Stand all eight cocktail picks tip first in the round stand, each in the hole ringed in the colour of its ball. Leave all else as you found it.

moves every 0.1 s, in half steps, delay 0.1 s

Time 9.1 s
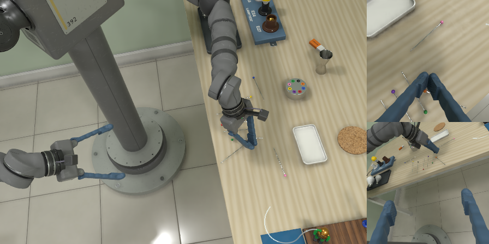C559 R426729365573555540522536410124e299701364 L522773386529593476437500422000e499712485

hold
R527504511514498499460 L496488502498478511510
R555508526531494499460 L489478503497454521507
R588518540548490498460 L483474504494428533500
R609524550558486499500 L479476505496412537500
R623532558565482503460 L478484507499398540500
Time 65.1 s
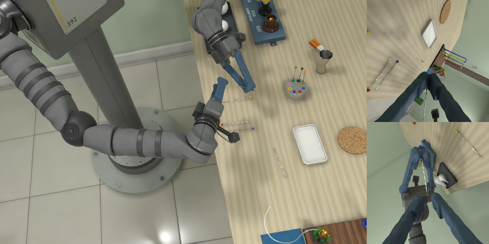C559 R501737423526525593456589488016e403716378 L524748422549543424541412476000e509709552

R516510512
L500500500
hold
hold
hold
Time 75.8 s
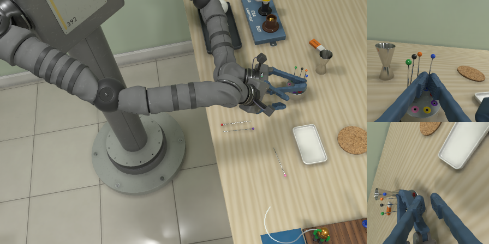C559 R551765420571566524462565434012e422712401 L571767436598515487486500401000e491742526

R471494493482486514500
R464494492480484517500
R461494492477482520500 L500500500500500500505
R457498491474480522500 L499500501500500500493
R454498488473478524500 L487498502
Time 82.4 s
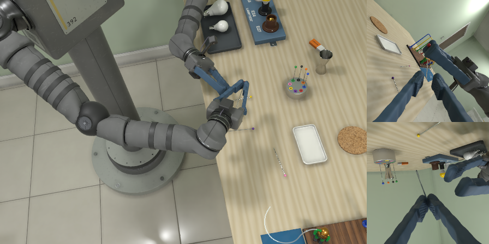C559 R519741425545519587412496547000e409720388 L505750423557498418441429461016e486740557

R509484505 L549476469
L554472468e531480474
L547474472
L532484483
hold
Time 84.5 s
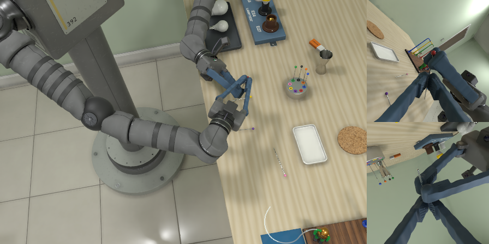C559 R521737426547505588415475546000e411721392 L515746417557498418442428461000e491737552

hold
hold
R497490489
R490478469
R495470461491502492500e489494479 L512502508506492497500
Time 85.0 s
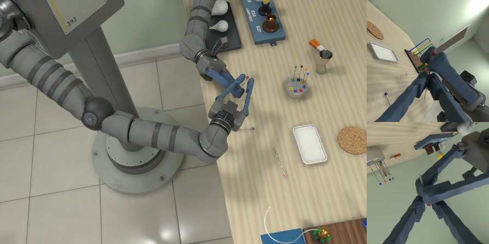C559 R521737426547505588415475546012e411721392 L515746417557497418441429461000e491737552

R511472464479508476500 L529506521516478488500
R533480476464514459500 L554508536529460480500
R550490486451518444500 L573512545541446473500
R563500493440520435500 L589514551551438471500
R573510496429520430500 L597516553561432472500
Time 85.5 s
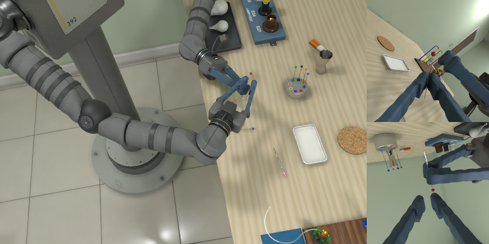C559 R525733420554511584416502554012e410720389 L523747422572501430444442441000e490740548

R579518502422520429500 L606516553567430477500
R584524503414520428500 L609518553570430482500
R585530504410518432500 L609522550567434488500e487524402
R585534507408516435500 L605526544563442493500
R584536509405514441500 L603530532551454498500
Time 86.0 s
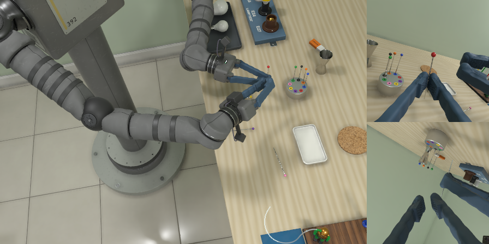C559 R538736420569520570435560547012e411721393 L541750431593510466469478408000e487745536

R581538509407512448500 L605532515533470500500
R574540508411510455500 L601534502
R567540507419506461500 L593532496
R551534503435504471500 L575528492
R533522503457504482500 L552526493
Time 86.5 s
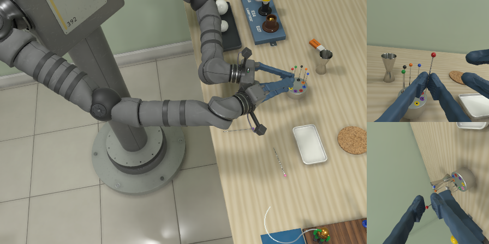C559 R554744422583530548467594499012e418720402 L562756434598514489489500401000e490743524

L531520496
R506506500491502498500
hold
L503502500
hold
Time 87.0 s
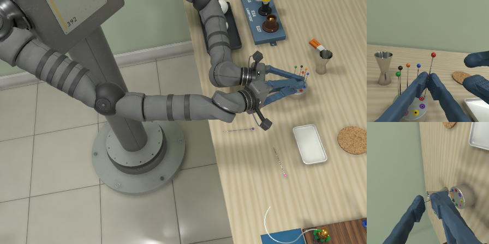C559 R557746422585531543472595486012e419720403 L568759433598514489489500401000e491742523

hold
R494512497474498487500 L503498500500508500500
R487526496446494473500 L503494500500514500500
R480546492416490459500e454562494 L503492503500522500500
R473560491396488451500 L504490504500528500500
R470572492384488449500 L504492504500528500500
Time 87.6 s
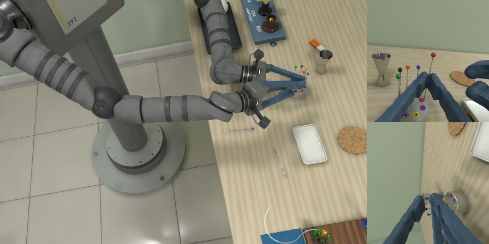C559 R555750421588531537485590460012e414727402 L568758433597514482482499402000e494739529

R470578492377488451500 L504496504500528500500
R471580493383490456500 L501504501
R474576496396492465500 L501510501
R480556498428496475500
R489532498458498486500
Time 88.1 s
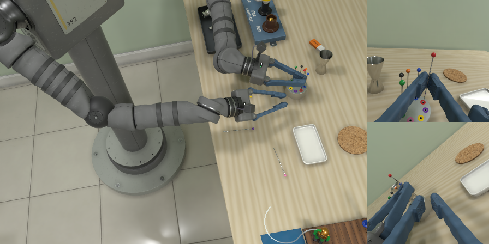C559 R550765420594526522511538408012e405737403 L569758434594514468468499405000e497735536

L500504500
hold
hold
hold
L503502500502500504500
L503502500503500508500
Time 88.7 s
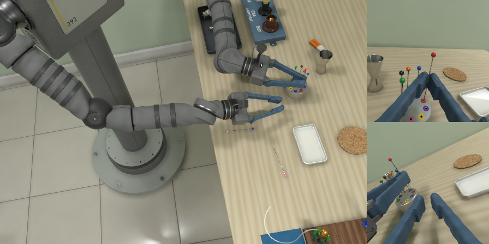C559 R549768419595524519513526404012e404737403 L569759434594514468468499405000e497735536

L503504500
L503506500
L501508501
L501508501
L500510500
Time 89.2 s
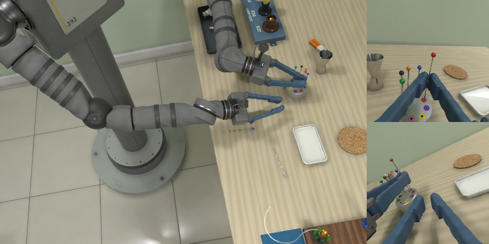C559 R549768419595524519512526404012e405737403 L569760434593518468468500405000e497735536

L500510500
hold
hold
hold
hold
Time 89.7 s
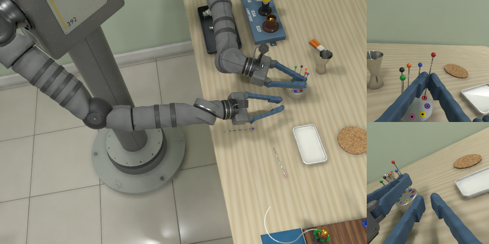C559 R549768419595524519512526404012e405737403 L569761434593518468468500405000e497735536

L500518500
L500532500
L500540500
L500534500
L500522500
hold
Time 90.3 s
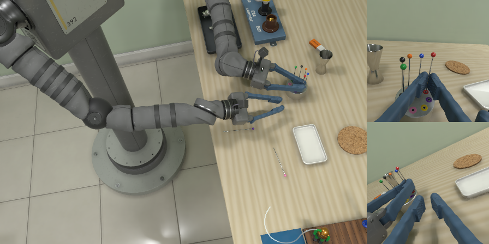C559 R549768419595524519512526404012e405737403 L569767434593518468468500405000e496737535

hold
hold
hold
R490492499503498500504 L500500500500500500510
R480484495507494501500
R471478493510492501500
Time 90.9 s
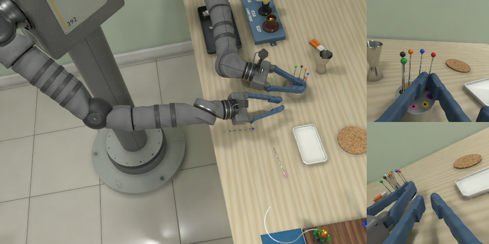C559 R548767419595524520513527405012e404738402 L569768434593518468468500405000e496737535

R466474490511490502500
R461472492513490501500 L500500500500500500505
R457470491514488502500 L497500500
R454470491514488502500 L489498503
R451468491514486502500 L476496508
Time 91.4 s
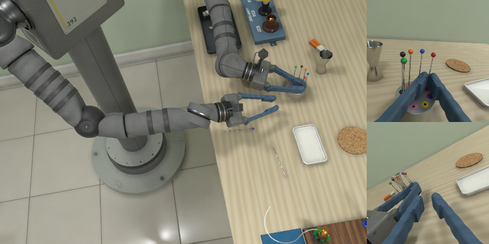C559 R542762418593524527518535408016e397737393 L569768434593518468468500405000e495737535

R450468490516486503500 L455488516500500500505e495502523
R448470488516486503500 L436480523500500500497
R447470490517486505500 L422472526
R449472491516486503500 L421470528
R463478493511488502500 L440478521
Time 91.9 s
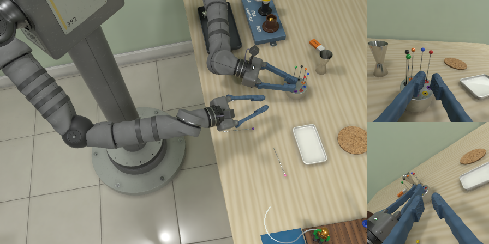C559 R533757415590523536524543413016e391737387 L561765437593518468468500405011e494738539

R477486495
hold
R497498500503498500500 L496498502
hold
R500500500
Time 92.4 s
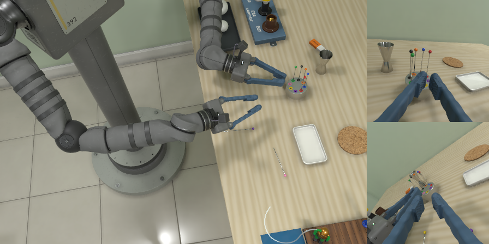C559 R528754415588522542528548417016e387737384 L553762439593518468468500405006e492739543

hold
hold
R484492497504496501500 L487472485490520517504
R467484492510492504500 L470444470481540536504
R451478488514488505500 L454424455474558552504
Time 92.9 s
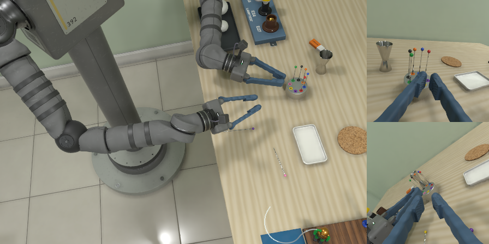C559 R527754414588521543528549418016e387738384 L553761439591520464464496407006e493739543

R447474487516486506500 L442424445476566562503
R444474487516486506500 L435436438483568569497
R446472488516484506500 L433448434494564573500
R446472488516484506500 L432464432508554572500
R447474487516484506500 L436478431520542570500
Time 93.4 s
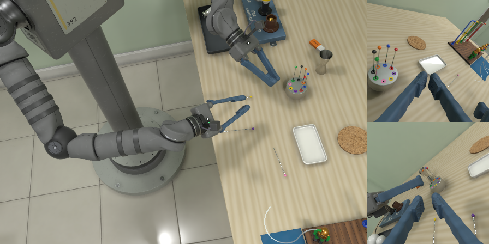C559 R516749412582520553533559427016e379736378 L541749427552549430438464430004e506714556

R448476488516486506500 L436496431534526569500
R450476487516486506500 L439514431547510567500
R451476488514486505500 L439534434560490565500
R454476488513486506500 L440552438569474560500
R456478489512486505500 L443570443576456556500
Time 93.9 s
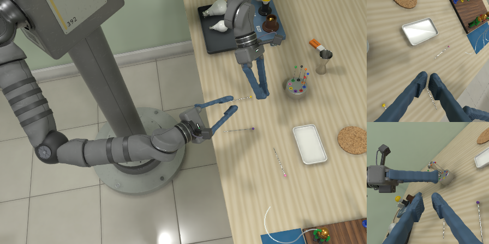C559 R507744409576518562537567436016e374735374 L531753414520582447453460421004e515703532

R458478489512488505500 L448586450578442551500
R463482490512490505500 L453600457574434546500
R467482492509490505500 L459608465568432538500
R476488494 L471586476549448526500
L482552487
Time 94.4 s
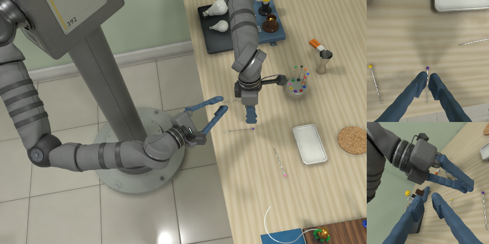C559 R500741408571516568538573443016e370733371 L522771405502600494496494400004e507700491

R493498499501498501500 L493522496513484504500
hold
hold
R500500500
L501502501500500500500
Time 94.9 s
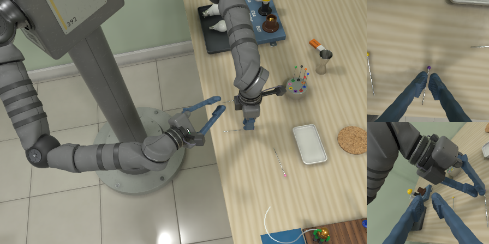C559 R499740407571516569539573444016e370733370 L521774405500600500504500400004e505700486

L507516501500498500500
L513534504
L513542504
L510538504500498500500
L509524502
L510514504
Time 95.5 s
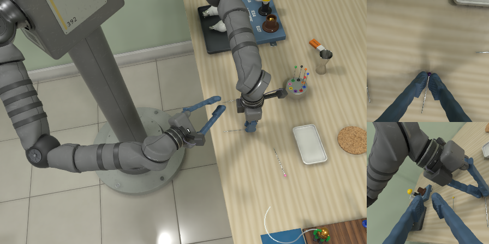C559 R499740407571516569539573444016e370733370 L523780405500600500505500400004e503703485

L510510504500500500497
L507508504500500500497
hold
hold
hold
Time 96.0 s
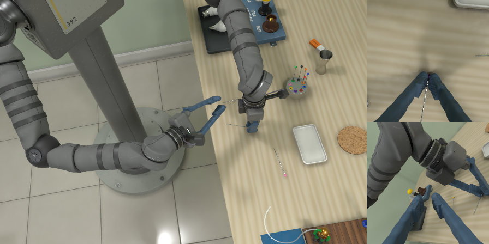C559 R499740408571516569539573444016e370733370 L524780405500600500505500400002e503703485

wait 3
R499510504501498501500 L500496503
R496518510506496503500 L502482504500500497500e510484509
R495530514507494504500 L500462508491504486500
R492534520509492505500 L502444513480508471500
R493538523509492505500 L501436520469512453500
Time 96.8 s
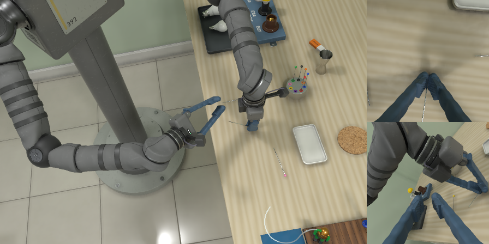C559 R499743409569515571539575446016e371734372 L524777406504600498504498400000e507700490

R491542524509490505500 L500434527462514444500
R491544524510490504500 L497432530457516434500
R491546524510490507500 L496432531456518430500
R491546527510490507500 L494432530455518424500
R493544529510490507500 L493434531457518423500
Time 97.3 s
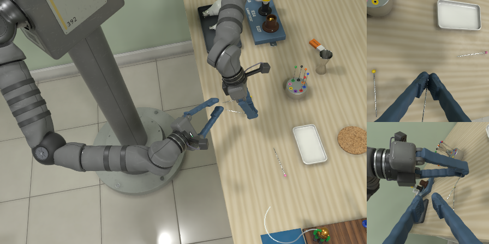C559 R497750413565513575539579453016e372737375 L525766410537590475491477403000e513698509

R496542526509490505500 L493434529458516421500
R497540527509490505500 L493436529461514424500
R501534525509492505500 L493440526464510430500
R507528525507494504500 L494448524469508439500
R530514530504496504500 L495462517478504456500
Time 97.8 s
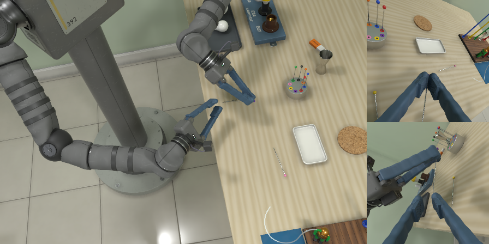C559 R496758418559510580539583461016e376739378 L524754416569553451466463413000e514705523

R551500533
R560490533
R552490526
R535492518500500500500
R519496509
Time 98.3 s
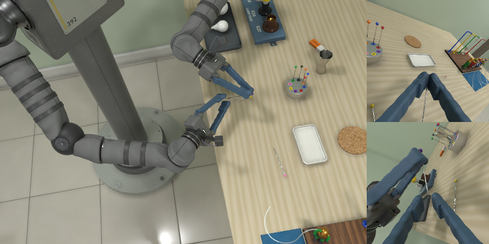C559 R504759424557510581538585463016e385738383 L523749418576534445457462418000e512709526

hold
hold
hold
hold
R501502499499498499500
R503504497498498496500
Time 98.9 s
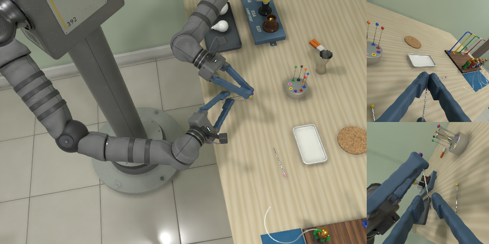C559 R506758425557509581538585463016e388737384 L523749418576534445457463418000e512709526

hold
hold
R501500499
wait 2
R500500500499500499484
hold
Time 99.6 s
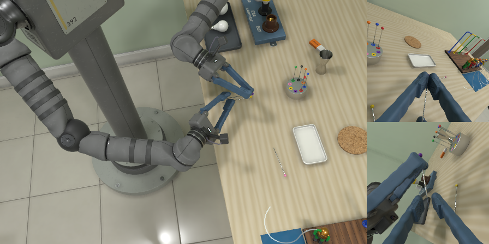C559 R507759424557509582540584463016e389737384 L523749418576534445457463418000e512709526

hold
R500500500500500500500
hold
hold
hold
hold
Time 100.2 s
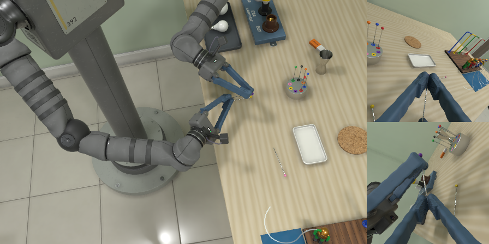C559 R507759425557509582540584463000e389737384 L523749418576534445457463418000e512709526

L500500500500500500510
hold
hold
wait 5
L496504502503504508500
L490510502512510522500
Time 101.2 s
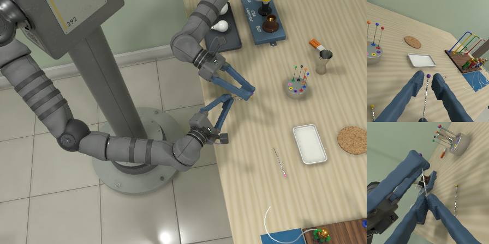C559 R507759425557509582541583463000e389737384 L523749418576534445457463418016e512709526

L483516504522518539500
L476520505528524552500e524418536
L468522506533528562500
L464522507536530568500
L462520509533530568500
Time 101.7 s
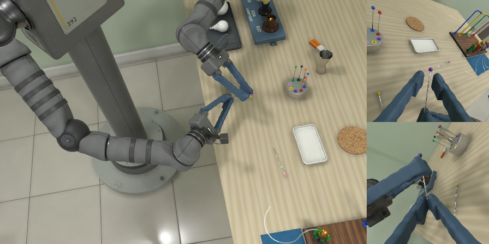C559 R507759425557509582541583463000e389737384 L520752419560557444457463417016e516699530

L464516507531528564500
L472510507524522551500
L482504502514516535500
hold
hold
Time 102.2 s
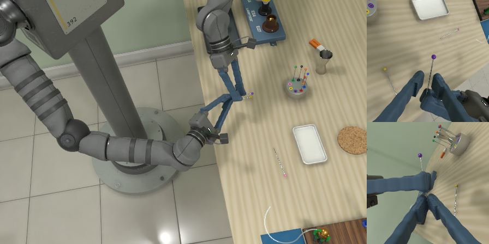C559 R507759425557509582541583463000e389737384 L515755420525583450457463417016e518688533

hold
hold
hold
L500500500500500500484
hold
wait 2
